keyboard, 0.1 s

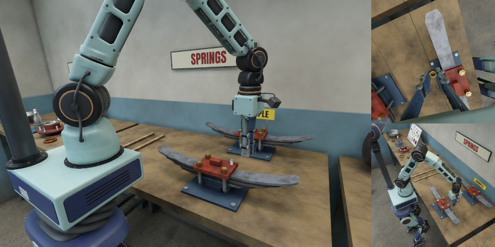R 187 280 592, 0 100 0, -64 0 -77, 18. Base. Camera 431, -2 29 96, 100 6 0

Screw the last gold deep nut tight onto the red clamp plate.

> a12 r3 w1 q9 x18
